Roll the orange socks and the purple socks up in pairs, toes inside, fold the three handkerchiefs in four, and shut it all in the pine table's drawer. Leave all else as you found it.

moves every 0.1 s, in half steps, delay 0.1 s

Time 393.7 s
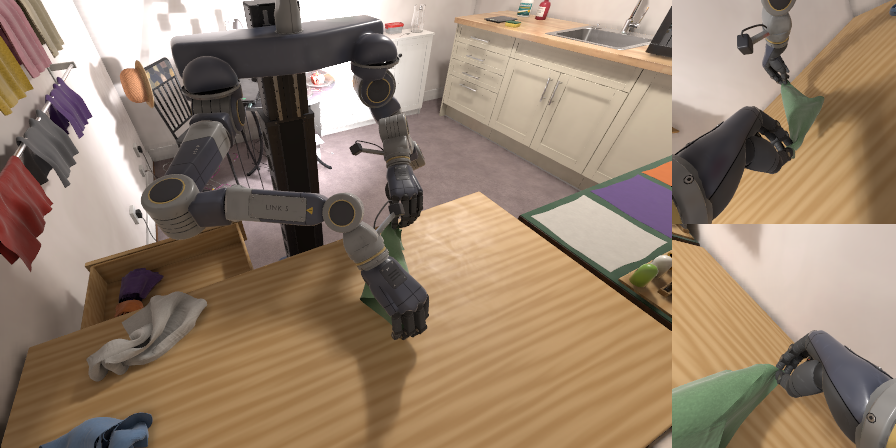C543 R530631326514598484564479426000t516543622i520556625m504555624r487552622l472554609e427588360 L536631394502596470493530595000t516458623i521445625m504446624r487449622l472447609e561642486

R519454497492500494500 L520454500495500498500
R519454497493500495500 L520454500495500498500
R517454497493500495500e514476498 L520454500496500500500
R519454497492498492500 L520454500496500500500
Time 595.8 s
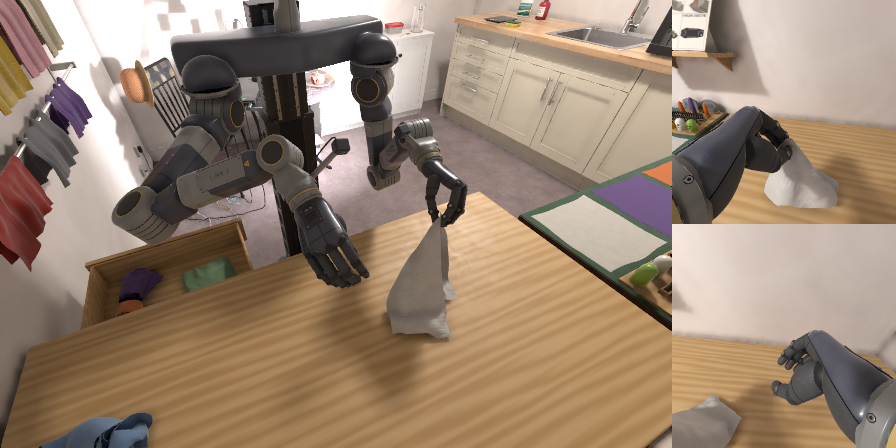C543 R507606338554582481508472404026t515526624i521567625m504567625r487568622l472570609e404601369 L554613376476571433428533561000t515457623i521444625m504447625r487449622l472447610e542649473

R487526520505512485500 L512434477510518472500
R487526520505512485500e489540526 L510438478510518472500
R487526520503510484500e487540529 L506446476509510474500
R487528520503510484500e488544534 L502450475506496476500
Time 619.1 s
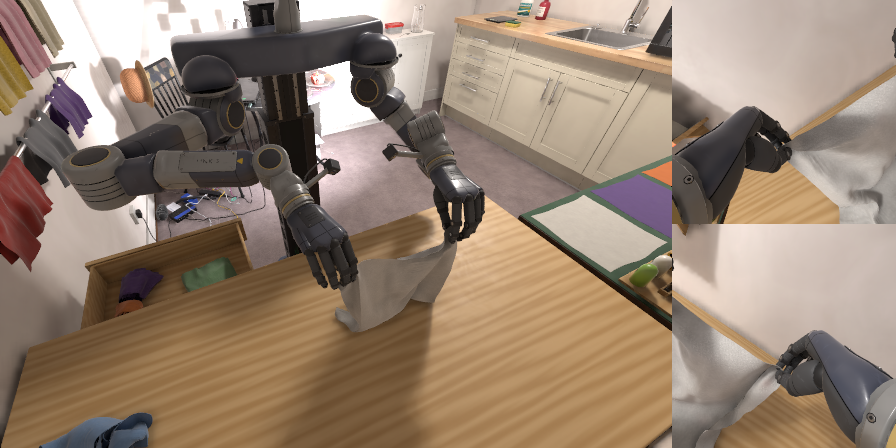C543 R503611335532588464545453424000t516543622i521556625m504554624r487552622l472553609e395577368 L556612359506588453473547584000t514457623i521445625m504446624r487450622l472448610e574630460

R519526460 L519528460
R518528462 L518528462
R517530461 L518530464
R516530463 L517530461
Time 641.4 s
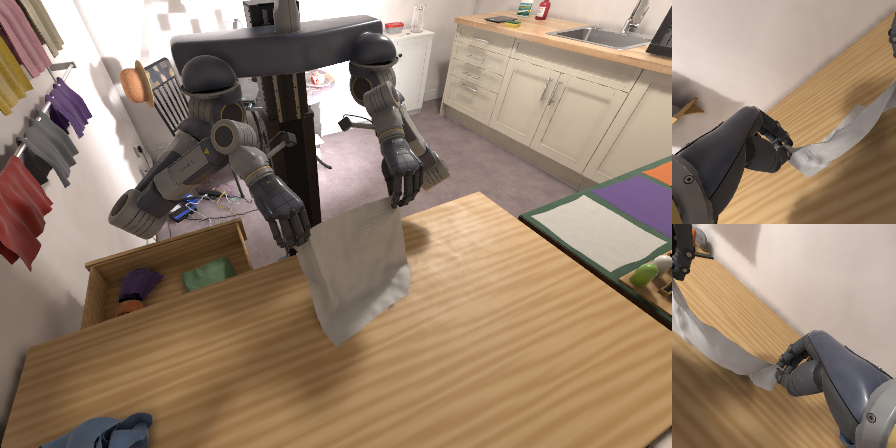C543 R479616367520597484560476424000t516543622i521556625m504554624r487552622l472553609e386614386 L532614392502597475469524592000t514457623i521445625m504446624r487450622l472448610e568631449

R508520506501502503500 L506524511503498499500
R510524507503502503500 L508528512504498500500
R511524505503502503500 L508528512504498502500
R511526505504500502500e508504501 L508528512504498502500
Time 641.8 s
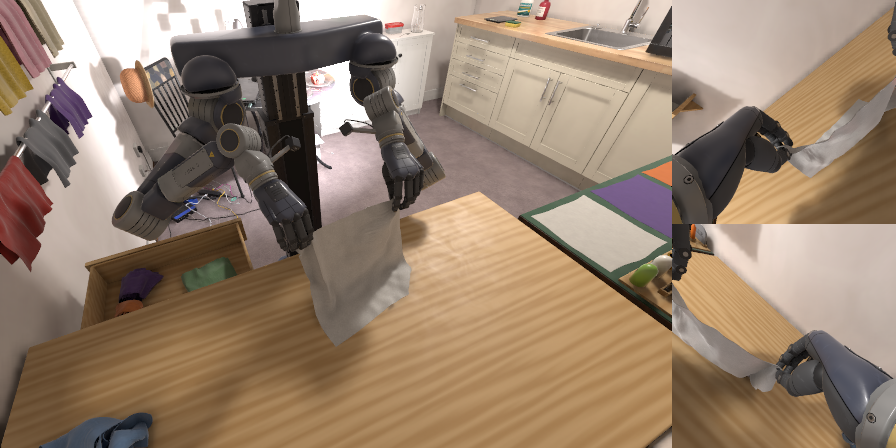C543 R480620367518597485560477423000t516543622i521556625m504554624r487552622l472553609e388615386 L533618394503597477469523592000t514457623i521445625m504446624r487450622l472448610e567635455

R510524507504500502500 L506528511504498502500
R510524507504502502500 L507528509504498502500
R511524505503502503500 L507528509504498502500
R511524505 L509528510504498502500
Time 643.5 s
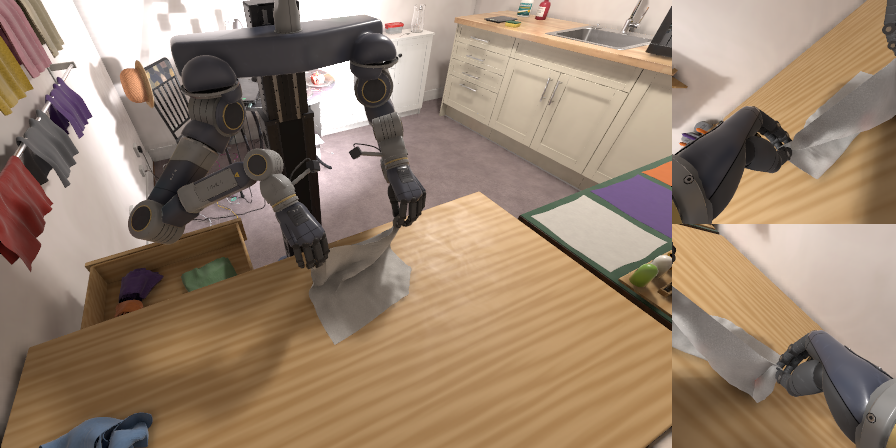C543 R487636370513599492559486420000t516544622i521556625m504554624r487552622l472553609e393621387 L538637400500599485464514592000t514457623i521445625m504446624r487450622l472448610e549647481

R504454495492498492500e501480483 L507454490490502498500
R504454495492498494500 L507454490490502498500
R502454494492498494500 L507454490488502497500
R502454494492496492500 L505454489488502497500
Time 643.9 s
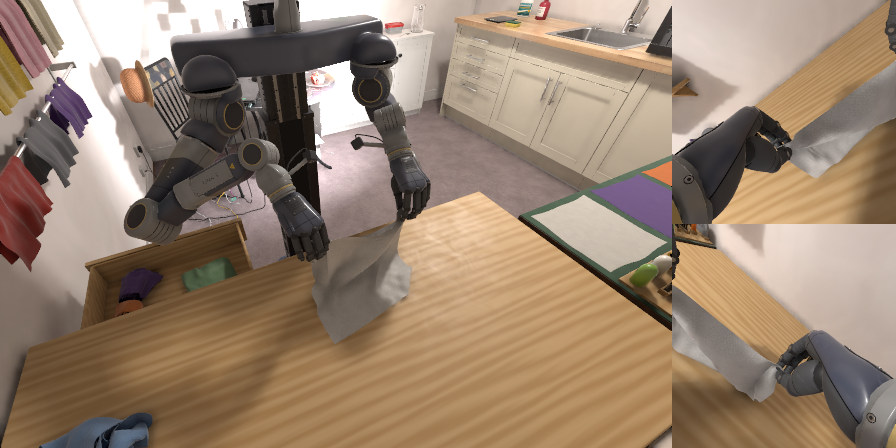C543 R488627368517598487559479422000t516544622i521556625m504554624r487552622l472553609e394618384 L540628397502598479465521591000t514457623i521445625m504446624r487450622l472448610e557644473

R502454494492496492500 L505454489490502498500
R502454494492498492500 L505452489490502498500
R504454495492498492500 L507454490490502498500
R504454495492498492500 L507454490490502498500
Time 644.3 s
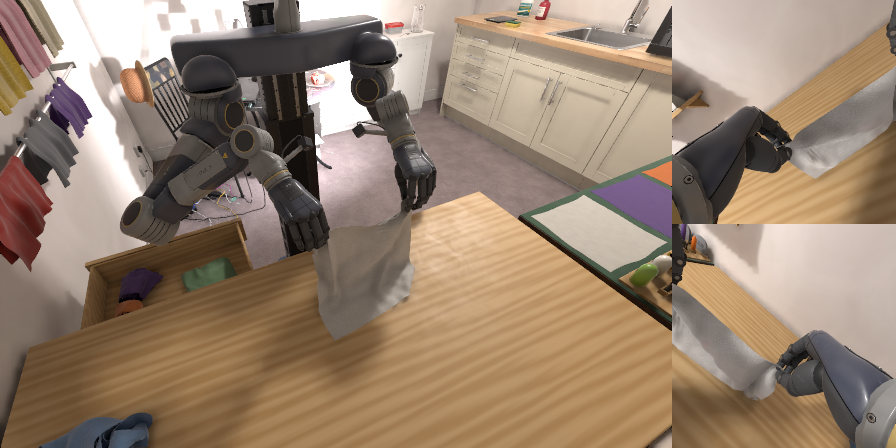C543 R488617366523596482559471425000t516543622i521556625m504554624r487552622l472553609e394615381 L541617394503596471467529590000t514457623i521445625m504446624r487450622l472448610e565638465

R502454494492498492500e500478485 L507456490491502496500
R502456494492498492500e497476486 L507456490491502496500
R502456494492498492500 L507454490490502498500
R502454494492498492500 L507454490488502497500e525470478
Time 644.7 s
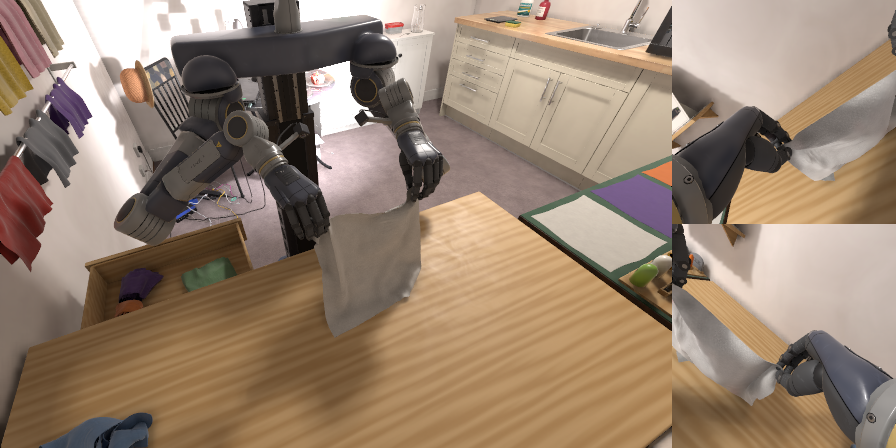C543 R489607364529593477558464427000t516543622i521556625m504554624r487552622l472553609e395610378 L543608391505593464469536588000t514457623i521445625m504446624r487450622l472448610e571632457

R502454494492498492500 L507454490488502497500e522470479
R502454494494498493500 L507454490490500498500e518470477
R502454494494498493500 L507456490490502498500e515472480
R502458494492498492500 L504458491490502498500
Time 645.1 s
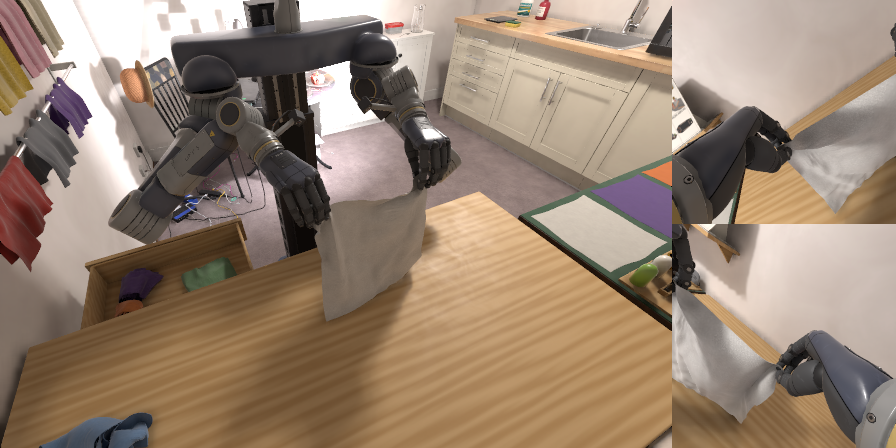C543 R490597362534590473558457430000t516543622i521556625m504554624r487552622l472553609e395606375 L544597388506590457471543585000t514457623i521445625m504446624r487450622l472448610e576625452

R501474498 L502474494
L501490498498500499500
L499498502
Rr500499500
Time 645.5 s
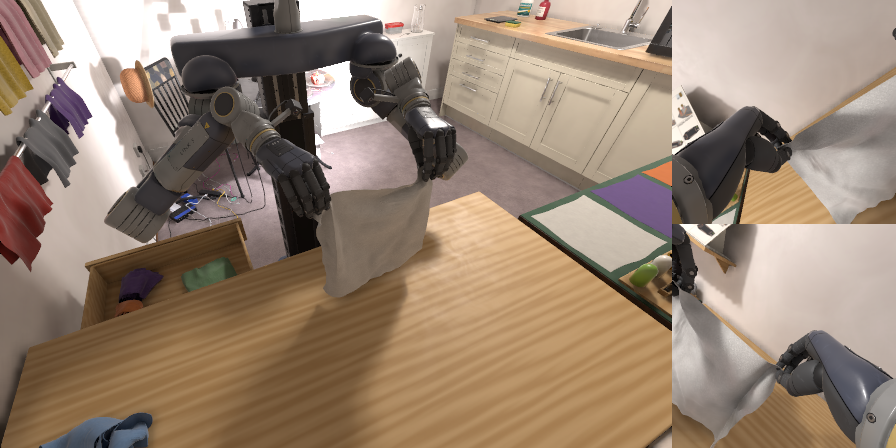C543 R491591361537588470557453432000t516543622i521556625m504554624r487552622l472553609e396604374 L545592386506588453472547584000t514457623i521445625m504446624r487450622l472448610e578622449

hold
hold
hold
hold
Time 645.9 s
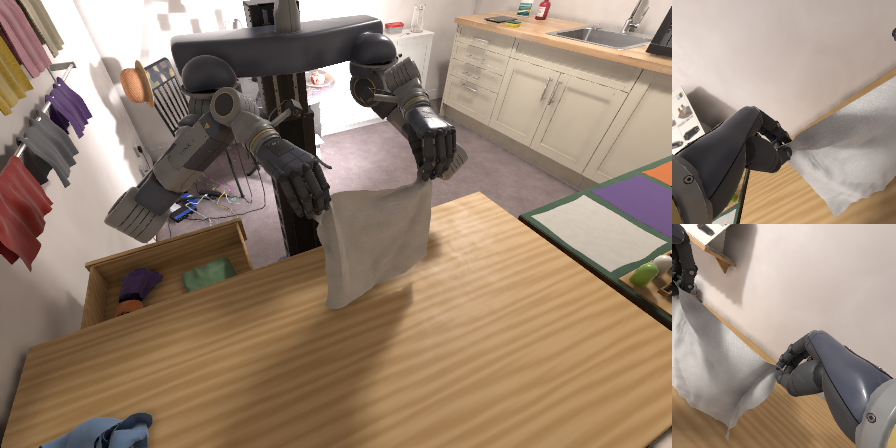C543 R491591361537588470557453432000t516543622i521556625m504554624r487551622l472553609e396604374 L545592386506588453472547584000t514457623i521445625m504446624r487450622l472448610e578622449

hold
hold
hold
hold
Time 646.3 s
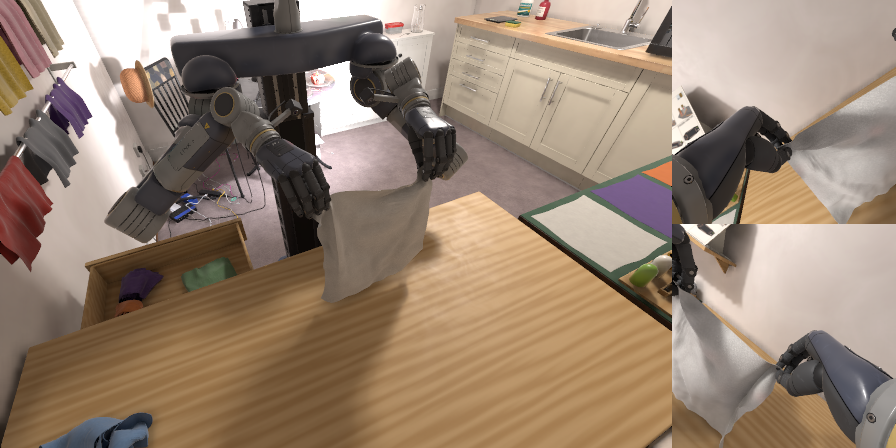C543 R491591361537588470557453432000t516543622i521556625m504554624r487551622l472553609e396604374 L545592386506588453472547584000t514457623i521445625m504446624r487450622l472448610e578622449

hold
hold
hold
hold
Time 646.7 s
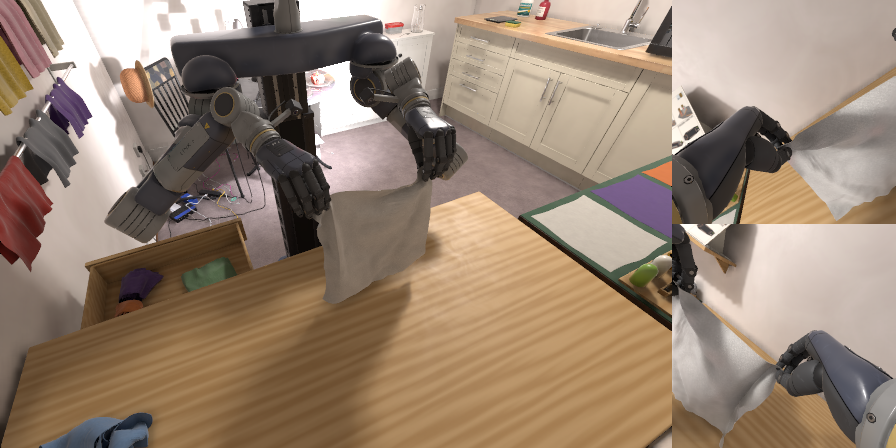C543 R491591361537588470557453432000t516543622i521556625m504554624r487551622l472553609e396604374 L545592386506588453472547584000t514457623i521445625m504446624r487450622l472448610e578622449

hold
hold
hold
hold
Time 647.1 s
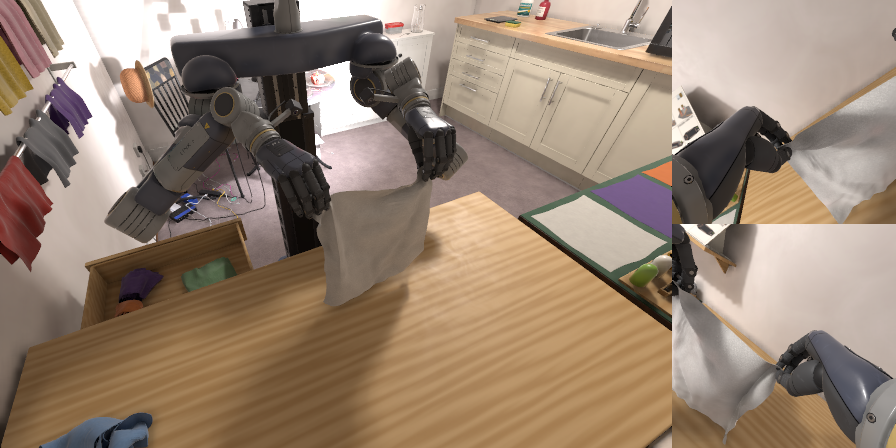C543 R491591361537588470557453432000t516543622i521556625m504554624r487551622l472553609e396604374 L545592386506588453472547584000t514457623i521445625m504446624r487450622l472448610e578622449

hold
hold
hold
hold
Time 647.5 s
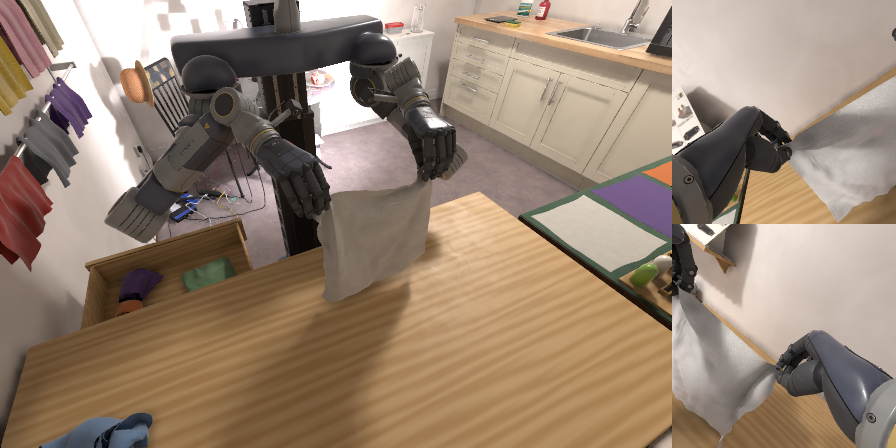C543 R491591361537588470557453432000t516543622i521556625m504554624r487551622l472553609e396604374 L545592386506588453472547584000t514457623i521445625m504446624r487450622l472448610e578622449

hold
hold
B495500500
B484500500
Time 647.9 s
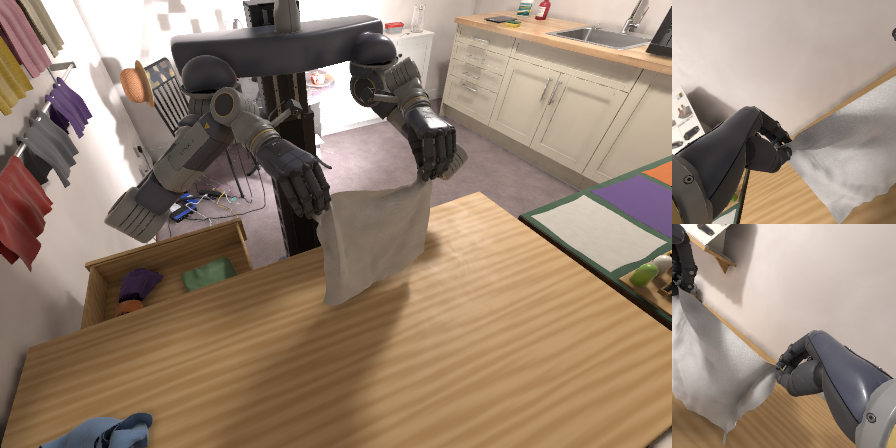C543 R491591361537588470557453432000t516543622i521556625m504554624r487551622l472553609e396604374 L545592386506588453472547584000t514457623i521445625m504446624r487450622l472448610e578622449

B470499501
B457499501
L494494513 B448499501
B442499501
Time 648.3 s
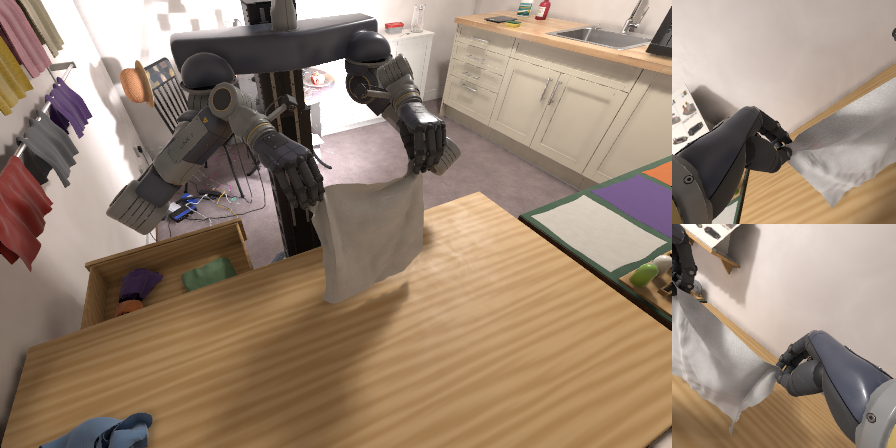C543 R487591372537588470557453432000t516543622i521556625m504554624r487551622l472553609e391604384 L541592396506588453472547584000t514457623i521445625m504446624r487450622l472448610e574621460

B440498501
B442499501
B449499501
B458499501
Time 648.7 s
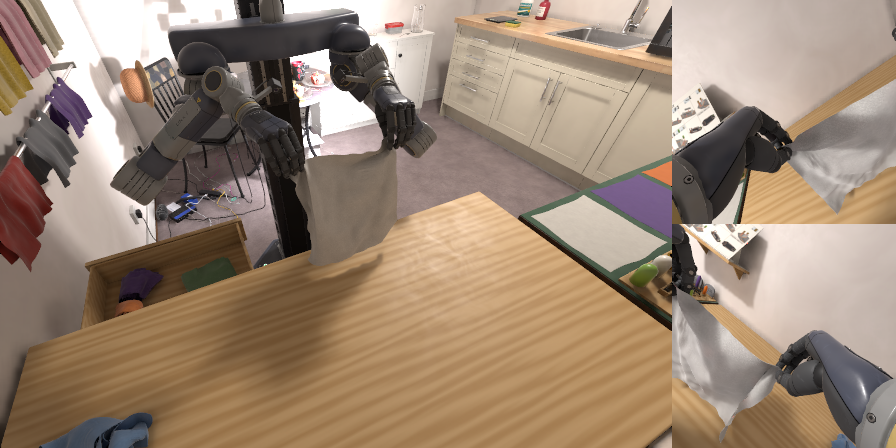C543 R476591396537588470557453433000t516543622i521556625m504554624r487551622l472553609e381604408 L530592421507588453472547584000t514457623i521445625m504446624r487450622l472448610e563622484

B469499500
B483500500
hold
hold
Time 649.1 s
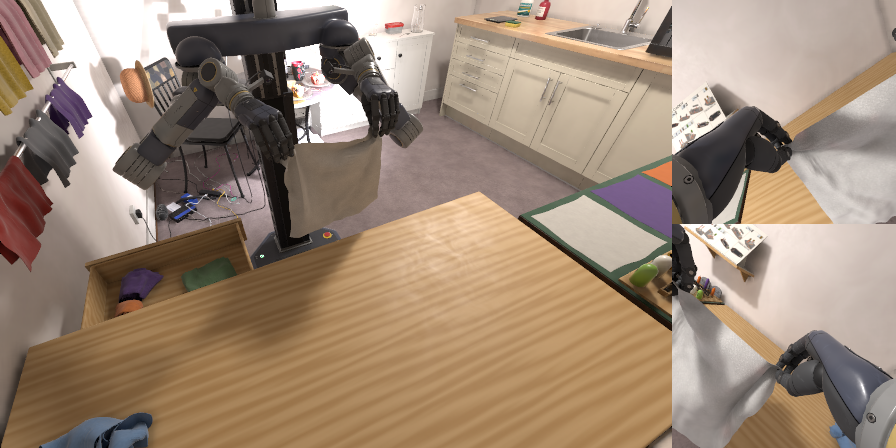C543 R470590410537588470557453433000t516543622i521556625m504554624r487551622l472553609e375604421 L524591435507588452472547583000t514457623i521445625m504446624r487450622l472448610e557622497

hold
hold
hold
hold
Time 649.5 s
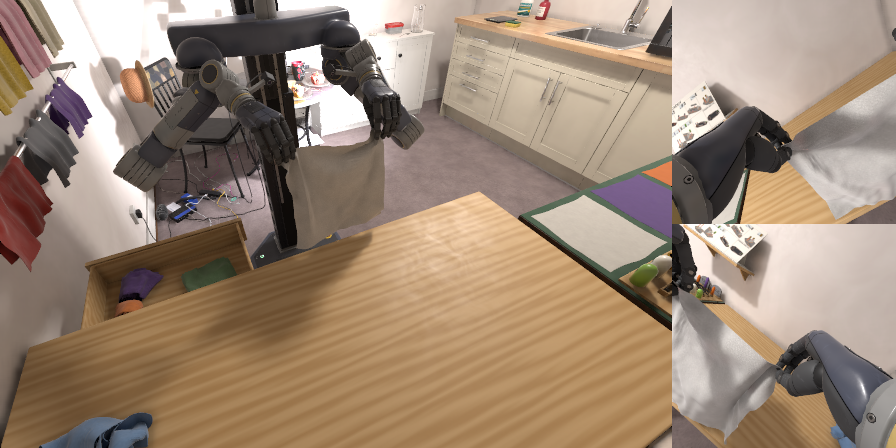C543 R471591408537588470557453433000t516543622i521556625m504554624r487551622l472553609e376604421 L525592433506588453472547584000t514457623i521445625m504446624r487450622l472448610e557622497

hold
hold
hold
hold
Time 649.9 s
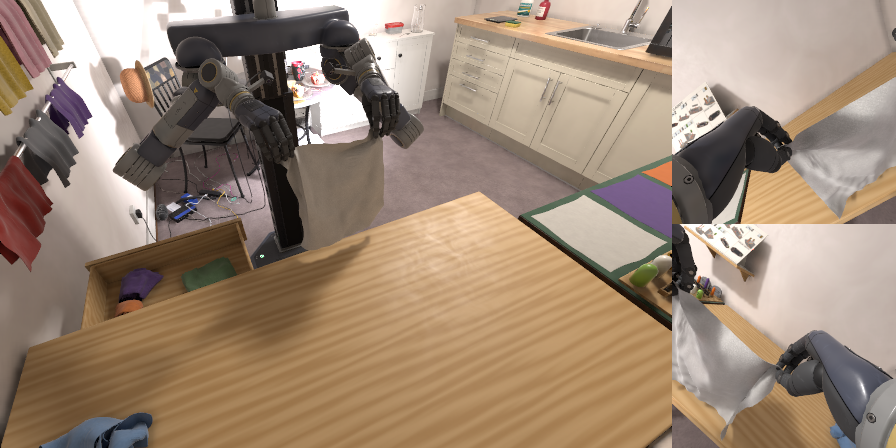C543 R470591409537588470557453433000t516543622i521556625m504554624r487551622l472553609e376604421 L525592434507588453472547584000t514457623i521445625m504446624r487450622l472448610e557622497

hold
R498498504 L498498504
hold
hold
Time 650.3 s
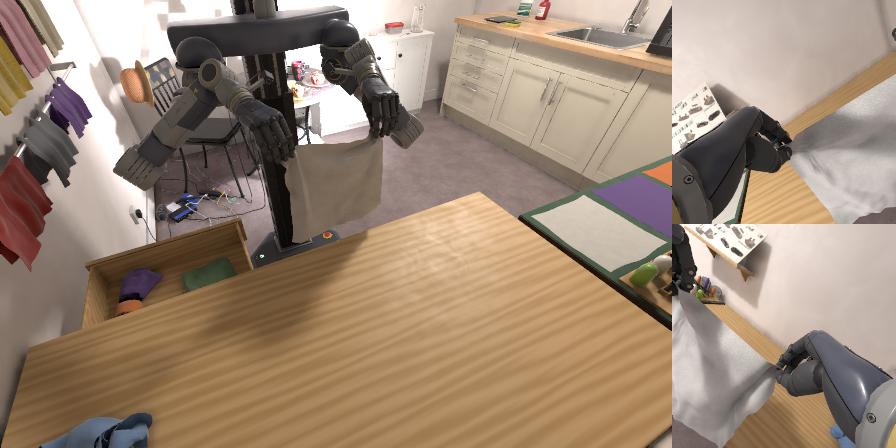C543 R470591409537588470557453433000t516543622i521556625m504554624r487551622l472553609e376604421 L525592434507588453472547584000t514457623i521445625m504446624r487450622l472448610e557622497

hold
hold
hold
hold
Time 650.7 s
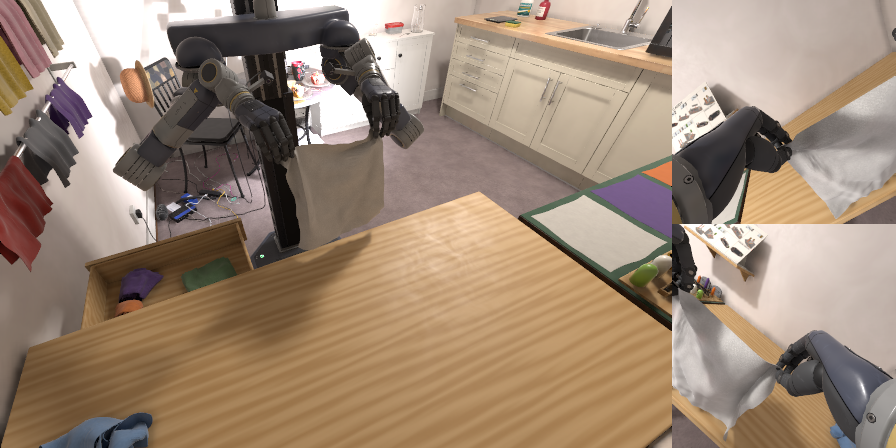C543 R470591409537588470557453433000t516543622i521556625m504554624r487551622l472553609e376604421 L525592434507588453472547584000t514457623i521445625m504446624r487450622l472448610e557622497

hold
hold
hold
hold
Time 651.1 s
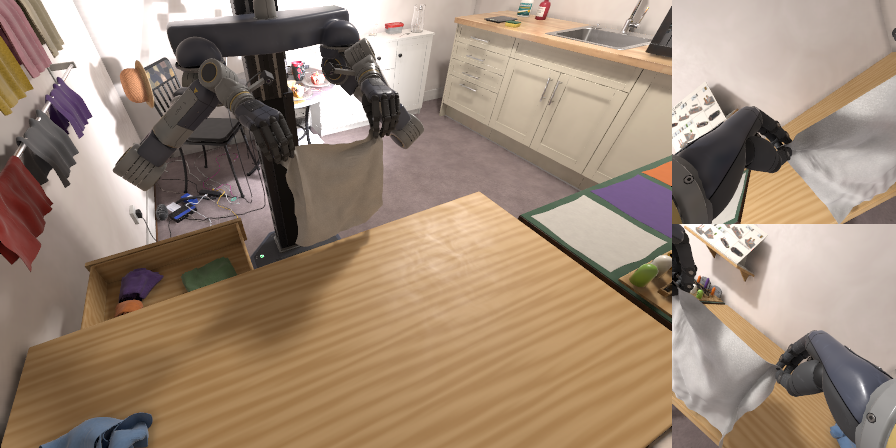C543 R470591409537588470557453433000t516543622i521556625m504554624r487551622l472553609e376604421 L525592434507588453472547584000t514457623i521445625m504446624r487450622l472448610e557622497

hold
hold
hold
hold
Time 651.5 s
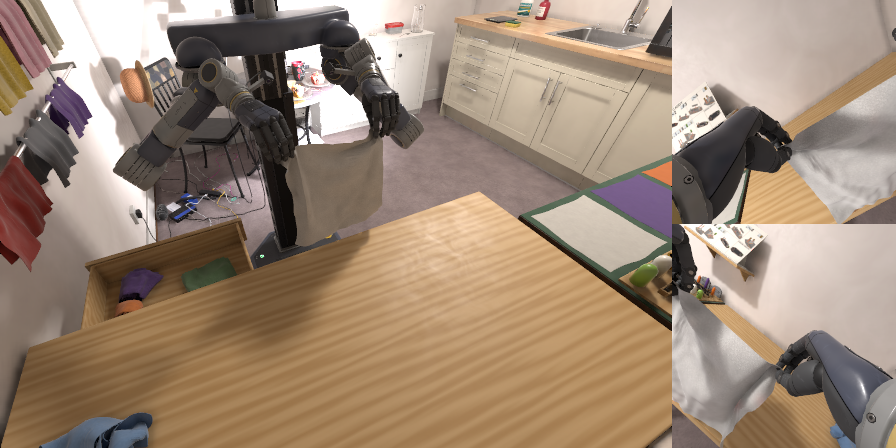C543 R470591409537588470557453433000t516543622i521556625m504554624r487551622l472553609e376604421 L525592434507588453472547584000t514457623i521445625m504446624r487450622l472448610e557622497

hold
hold
hold
hold
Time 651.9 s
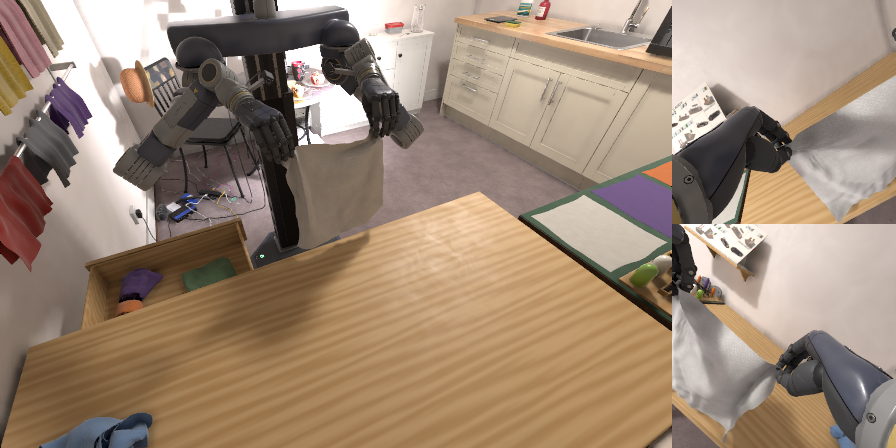C543 R470591409537588470557453433000t516543622i521556625m504554624r487551622l472553609e376604421 L525592434507588453472547584000t514457623i521445625m504446624r487450622l472448610e557622497

hold
hold
hold
hold
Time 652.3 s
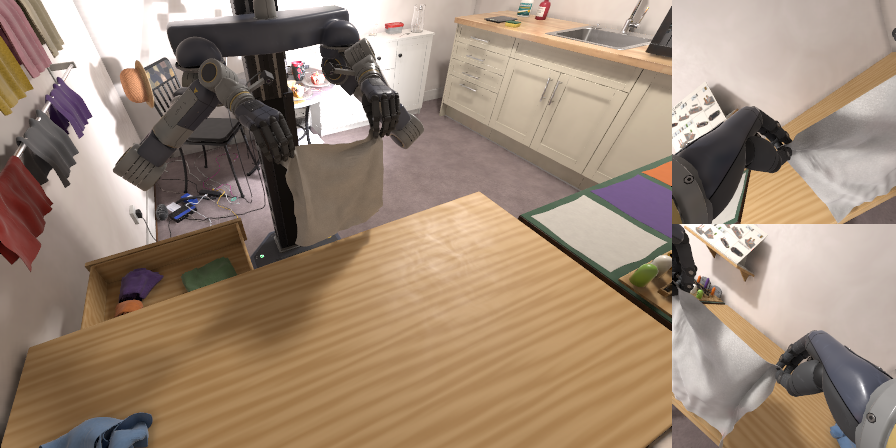C543 R470591409537588470557453433000t516543622i521556625m504554624r487551622l472553609e376604421 L525592434507588453472547584000t514457623i521445625m504446624r487450622l472448610e557622497

hold
hold
hold
hold
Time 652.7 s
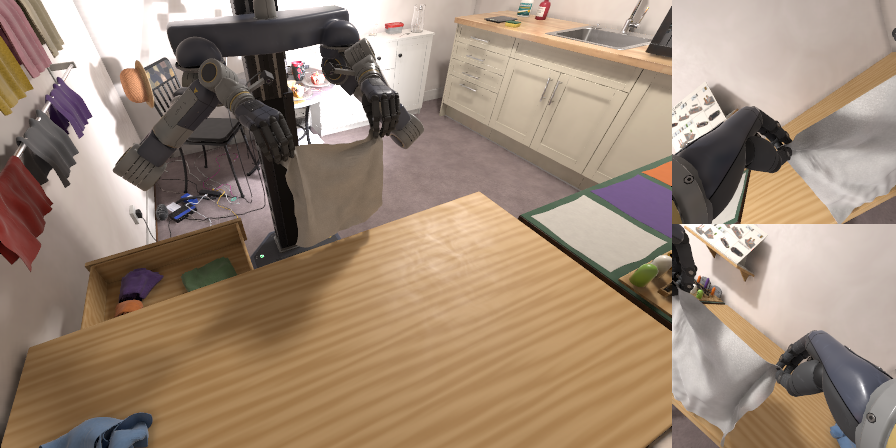C543 R470591409537588470557453433000t516543622i521556625m504554624r487551622l472553609e376604421 L525592434507588453472547584000t514457623i521445625m504446624r487450622l472448610e557622497

hold
hold
hold
hold
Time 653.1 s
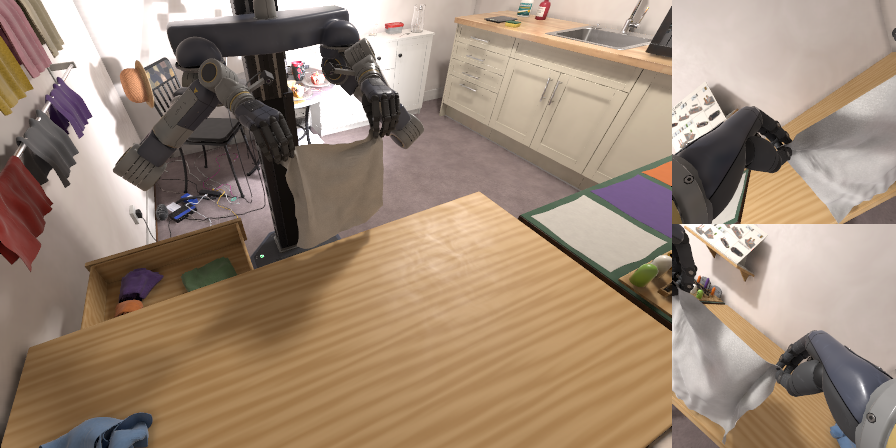C543 R470591409537588470557453433000t516543622i521556625m504554624r487551622l472553609e376604421 L525592434507588453472547584000t514457623i521445625m504446624r487450622l472448610e557622497

hold
hold
hold
hold
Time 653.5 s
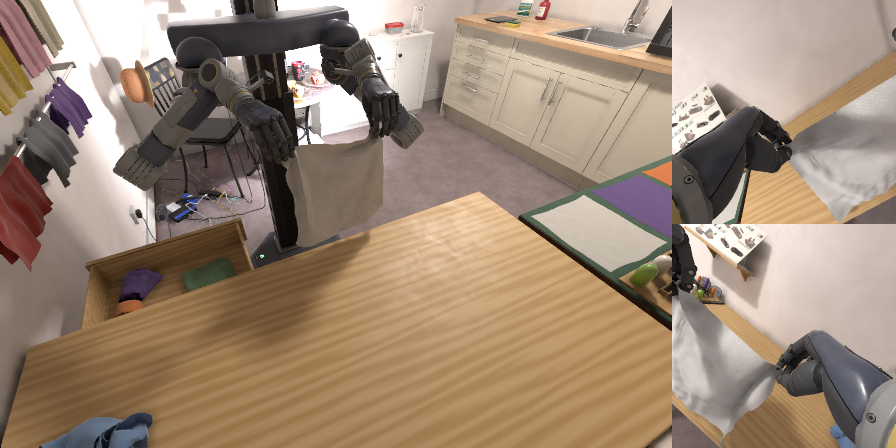C543 R470591409537588470557453433000t516543622i521556625m504554624r487551622l472553609e376604421 L525592434507588453472547584000t514457623i521445625m504446624r487450622l472448610e557622497

hold
R498500510505500504500 L496500509505502502500e508488497
R496502520509500508500 L495500517512502503500e518474493
R496502524511500509500 L495502522514502504500e520470494
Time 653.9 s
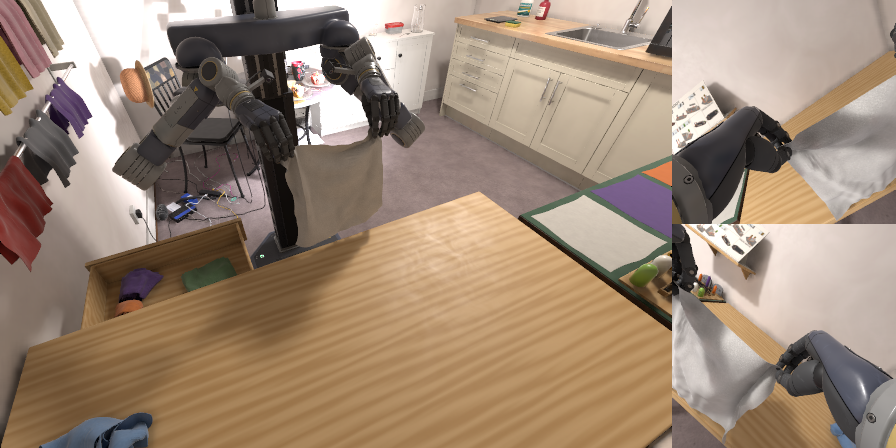C543 R470591410535589472558456432000t516543622i521556625m504554624r487551622l472553609e376603420 L524592435505589455472544585000t514457623i521445625m504446624r487450622l472448610e558621497

R495504526511500509500 L492502523515502505500e520472494
R495504526510500511500 L492502523515502505500e517472492
R493506525510500511500 L492504523515504505500e514476498
R496508520511500509500 L495506517515504506500e514480502
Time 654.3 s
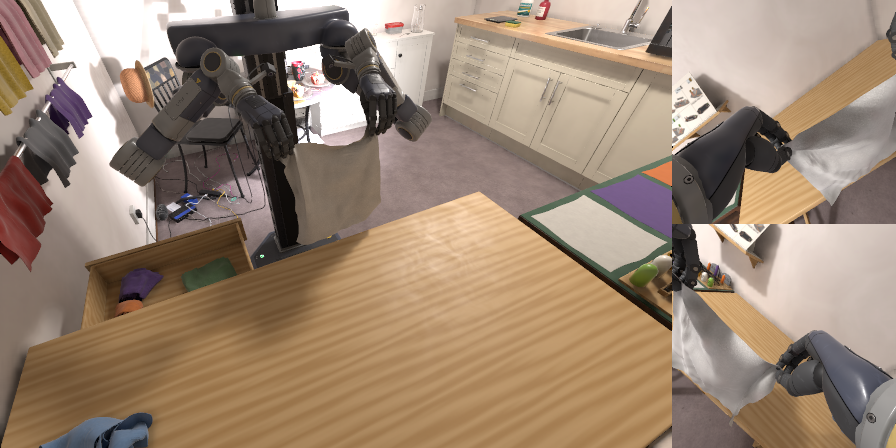C543 R469592416528594480561466428000t516543622i521556625m504554624r487551622l472553609e379598417 L523593440502594465472534590000t514457623i521445625m504446624r487450622l472448610e562614495

R497512512511500509500 L495508511513502506500e513482506
R499522506509500508500 L498520505512500503500e514492517
R499536502506500507500 L499536502508500501500e513504536
R499554502507500505500 L500552500505500502500e512516558
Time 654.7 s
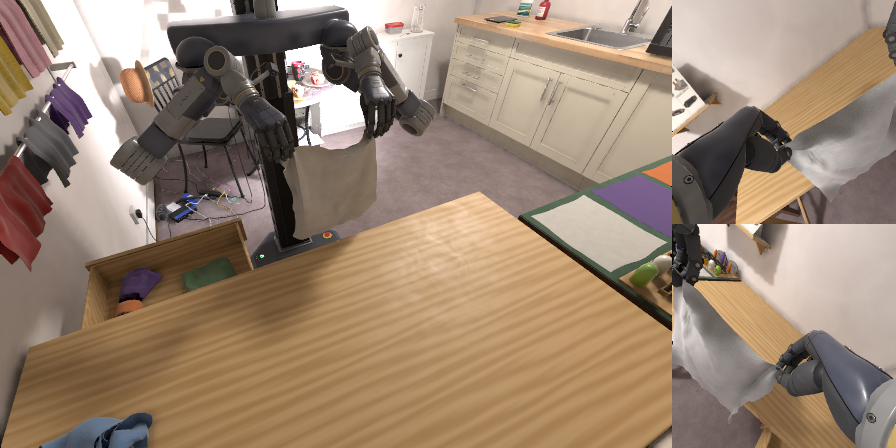C543 R468597418522597487563476426000t516543622i521556625m504554624r487551622l472553609e381596415 L522597442498597475472524593000t514457623i521445625m504446624r487450622l472448610e565610497

R499568502507500505500 L499566502507500503500e511520570
R499574502505500504500 L499574502507500503500e502526571
R499574502505500504500 L499574502505500502500e486540562
R500572500 L500572500e471552557
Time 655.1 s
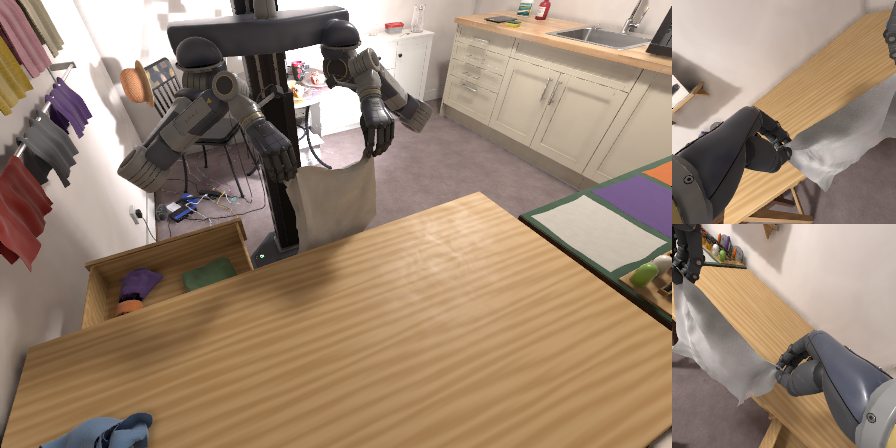C543 R468612418518598492563482425000t516544622i521556625m504554624r487551622l472553609e378605420 L522612442496598480472518594000t514457623i521445625m504446624r487450622l472448610e567615511

R501570498 L501570498e465552559
R502570496 L502572496500500500500e453558558
R502570495 L502572495e445558555
R502570495 L502570495
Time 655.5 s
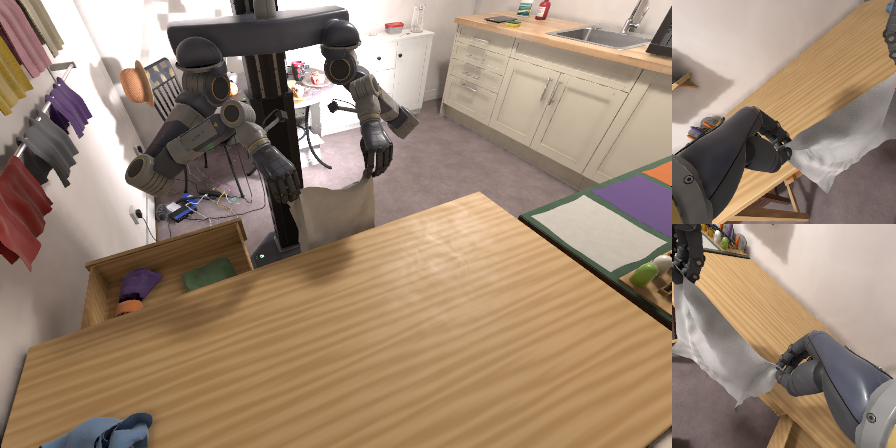C543 R469628417518598493564483425000t516544622i521556625m504554624r487551622l472553609e373616429 L522628441496598481472517594000t514457623i521445625m504446624r487450622l472448610e559627524

R503568493 L503568493
R503564493 L502562495
R501554494e485516528 L502554496
R499530497 L501532498
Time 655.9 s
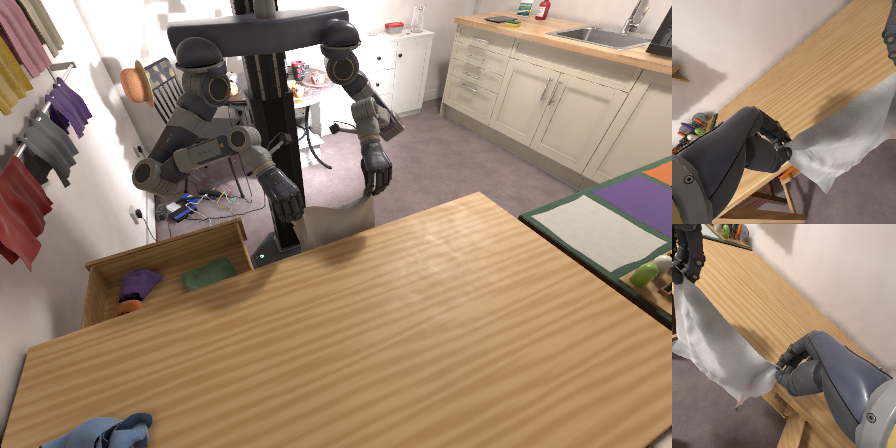C543 R470643415518598493564483425000t516544622i521556625m504554624r487551622l472553609e370624439 L523643439496598481472517594000t514457623i521445625m504446624r487450622l472448610e550635535

R499508502
R499500502
hold
hold
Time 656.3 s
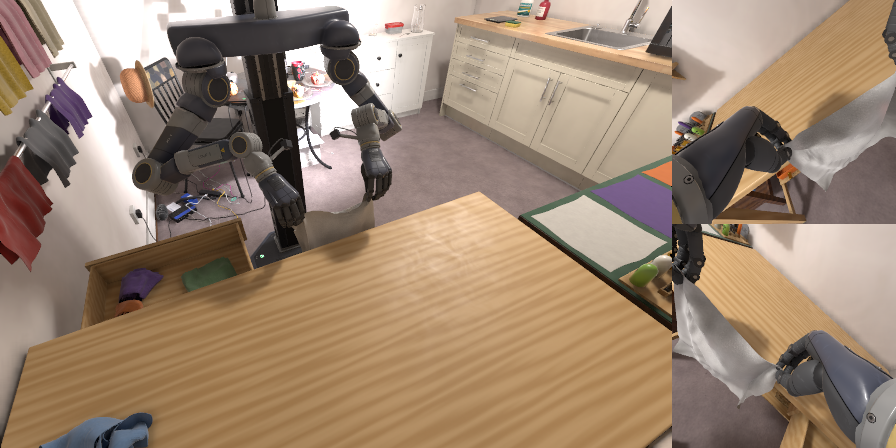C543 R470645415518598493564483425000t516544622i521556625m504554624r487551622l472553609e368625441 L523645439496598481472517594000t514457623i521445625m504446624r487450622l472448610e548635537

hold
hold
hold
hold
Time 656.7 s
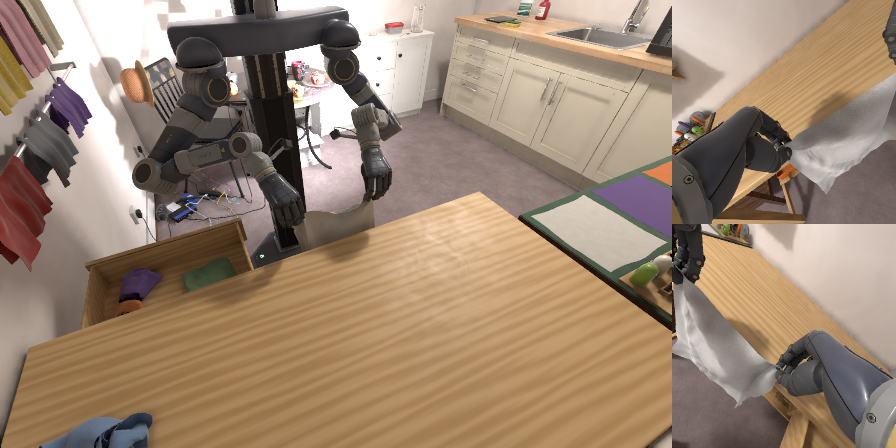C543 R470645415518598493564483425000t516544622i521556625m504554624r487551622l472553609e368625441 L523645439496598481472517594000t514457623i521445625m504446624r487450622l472448610e548635537

hold
hold
hold
hold
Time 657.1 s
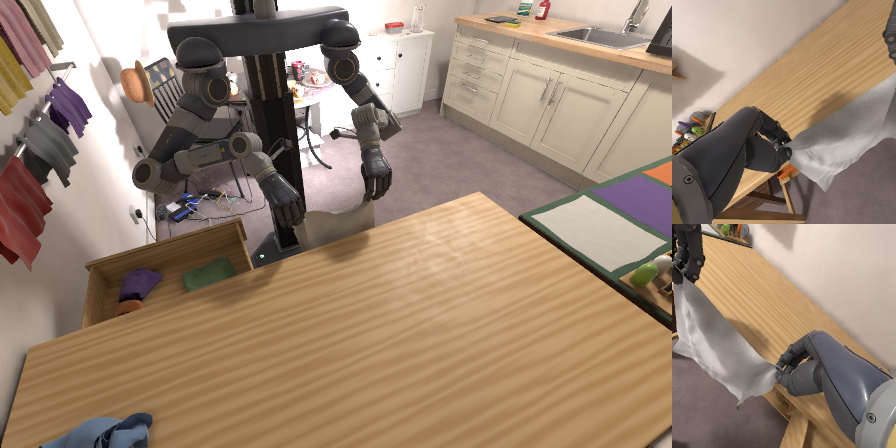C543 R470645415518598493564483425000t516544622i521556625m504554624r487551622l472553609e368625441 L523645439496598481472517594000t514457623i521445625m504446624r487450622l472448610e548635537

hold
R505508489495500496500 L505508489495500498500
R510516476492500494500 L510516476491500496500
R512520468492500492500 L513520471491500496500
R513522466492500492500 L514522467488500497500
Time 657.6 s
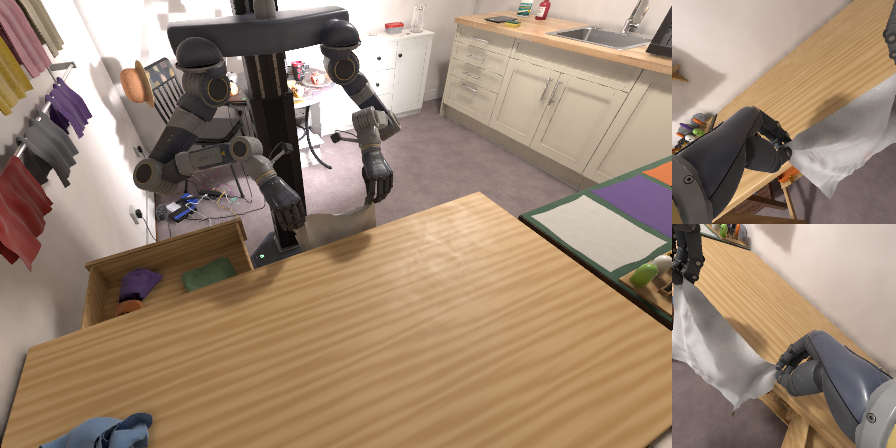C543 R471647412520597490563479425000t516544622i521556625m504554624r487551622l472553609e368626442 L524647436498597478472521594000t514457623i521445625m504446624r487450622l472448610e547636538

R513522464491500492500 L516522463488500497500
R516520463491500492500 L516520463488500497500
R516516463491500492500 L516514463488500497500
R516510463490500493500e508502497 L516510463488500497500
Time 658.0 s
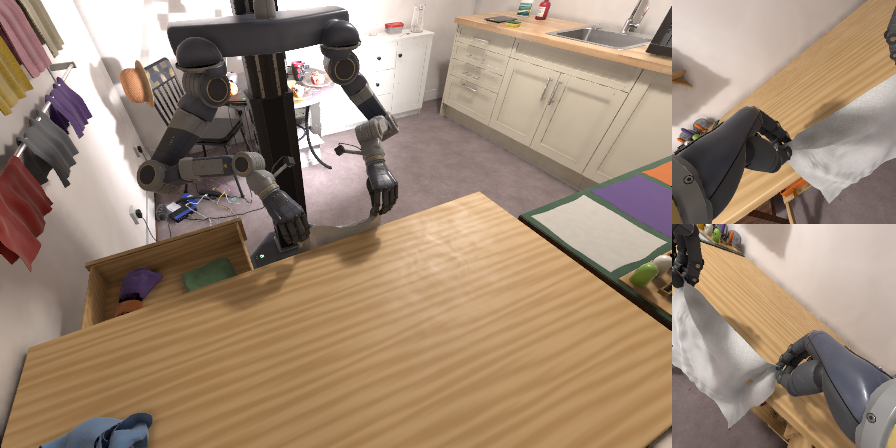C543 R474652404526595484562471427000t516544622i521556625m504554624r487551622l472553609e369628445 L528652428500595470473529592000t514457623i521445625m504446624r487450622l472448610e545637538

R517504462493500495500 L517504462491500496500
R518500460497502497500 L518500460
R520498459497502497500 L518498460496498498500
R520496459497502497500 L520498459e518492464
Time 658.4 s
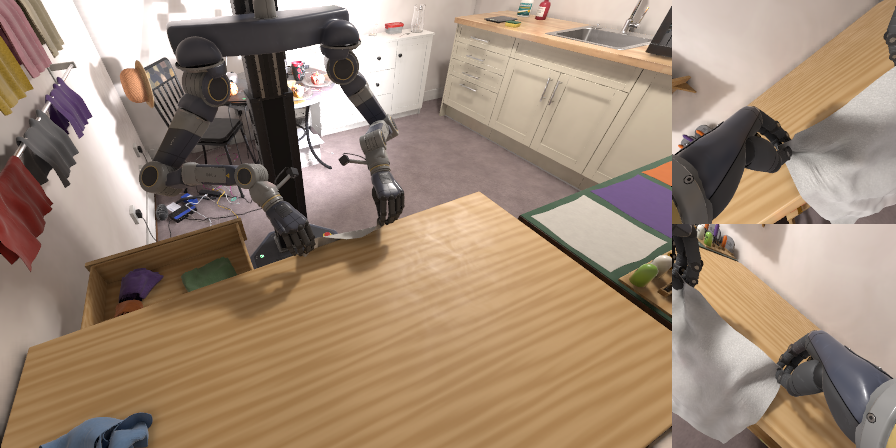C543 R478653395529593479560465428000t516543622i521556625m504554624r487551622l472553609e371628442 L532653419502593464474535590000t514457623i521445625m504447624r487450622l472448610e545638533

R519496458496502498500 L521498457496500498500e522488464
R519496456496504498500 L521496457496500500500e518490464
R522496455497504497500 L521496457496498500500e516490463
R520496454497502497500 L522496455495498498500e517488462
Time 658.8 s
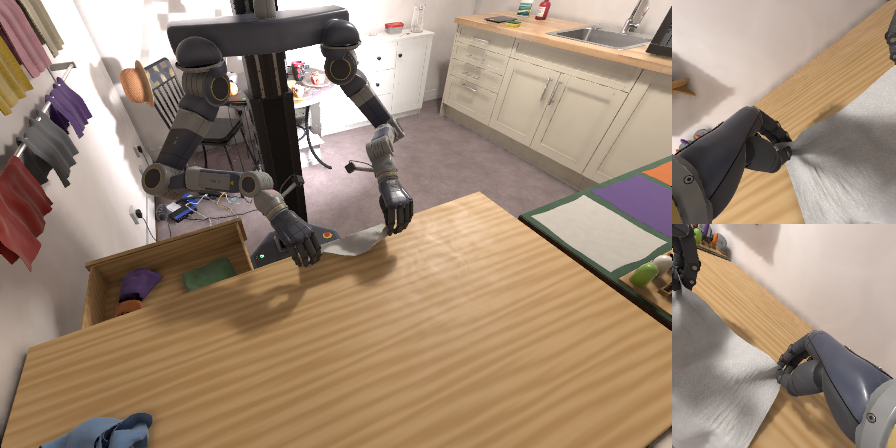C543 R483653384530593477559463428000t516543622i521556625m504554624r487551622l472553609e376626437 L536653409502593462473537589000t514457623i521445625m504447624r487450622l472448610e549636525

R520496454495502498500 L520496454
R520496454 L520496454496498498500
R522494455497502497500 L522494455496498498500
R522494455497502497500e527482475 L522494455496498498500
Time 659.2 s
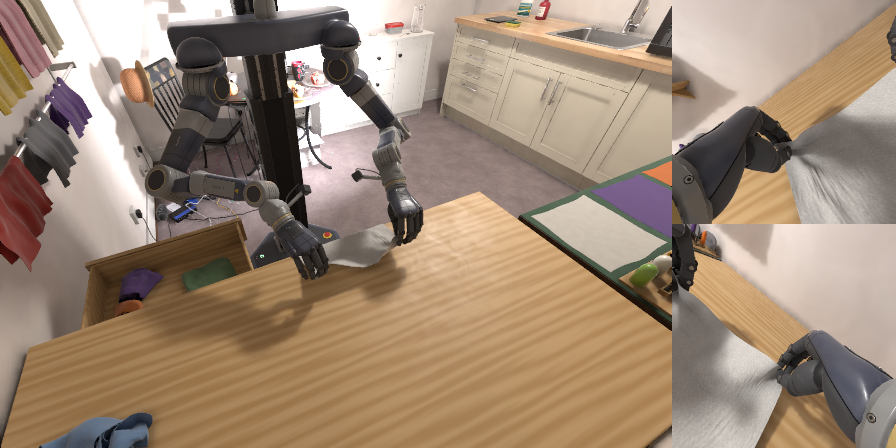C543 R487653374531592474557461428000t516543622i521556625m504554624r487551622l472553609e382624431 L541653398503592460473539588000t514457623i521445625m504447624r487450622l472448610e552633516

R520494454497502497500e527480475 L520494454496500500500
R519496456496502498500e528484477 L519496456494500499500
R519496456496502498500e529486478 L521496457
R520494459497502497500e530486481 L520496459496498498500
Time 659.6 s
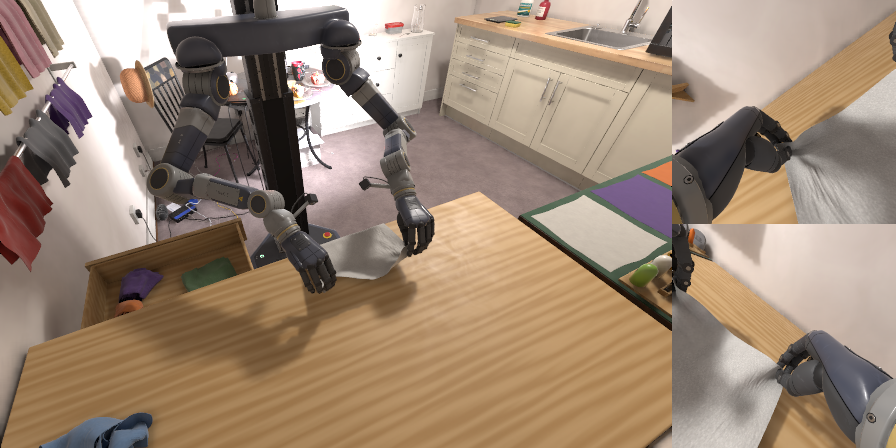C543 R492652363532591472555458428000t516543622i521556625m504554624r487551622l472553609e388620425 L546652387504590457472542586000t514457623i521445625m504447624r487450622l472448610e554629508

R520494459495502496500e530486482 L520494461496498498500
R517496462496502498500 L517496462496498498500
R516496463496502498500 L517496462496498498500
R516496463497504497500 L516494463496500498500
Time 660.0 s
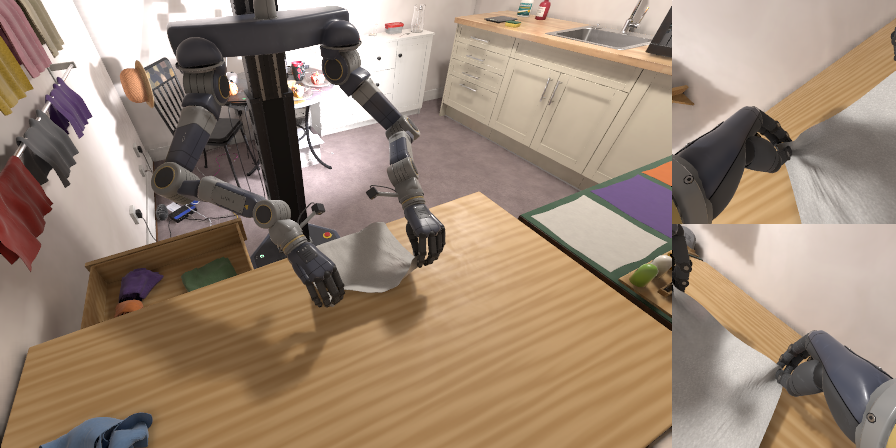C543 R497651353533589470554456428000t516543622i521556625m504554624r487551622l472553609e394617421 L550651378505589456472544585000t514457623i521445625m504447624r487450622l472448610e555625500

R514496467 L514496467496500498500
R513496471496502498500 L515496472495498498500
R507496484 L507498484
L502496496
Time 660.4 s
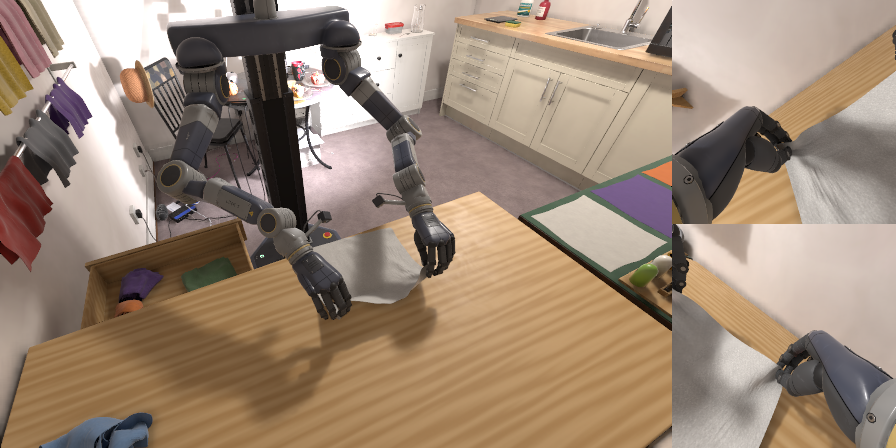C543 R500651346534588468552454428000t516543622i521556625m504554624r487551622l472553609e400615419 L554651370506588453472547584000t514457623i521445625m504446624r487450622l472448610e555623494

hold
hold
hold
L499500502
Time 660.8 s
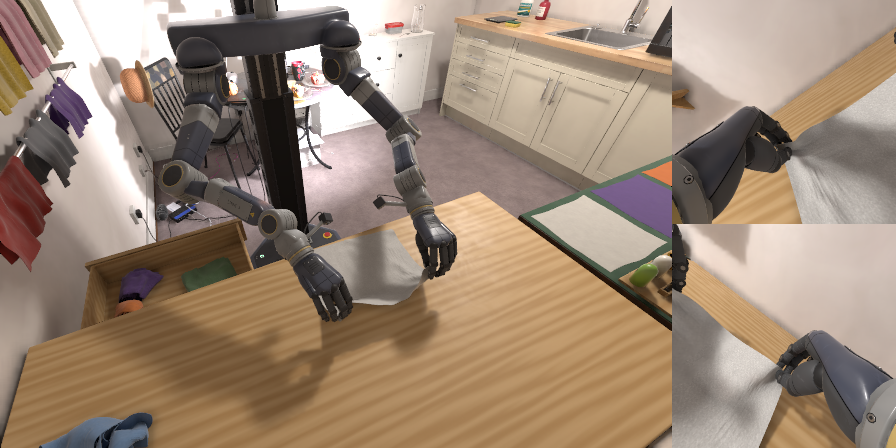C543 R500650345534588467551453428000t516543622i521556625m504554624r487551622l472553609e400614419 L554650369507588453471547583000t514457623i521445625m504446624r487450622l472448610e555623493

R498496504 L498498504
R494486513 L495486511e509492504
R490474524 L492474518
R488468532 L491466525
R487466536 L489466526
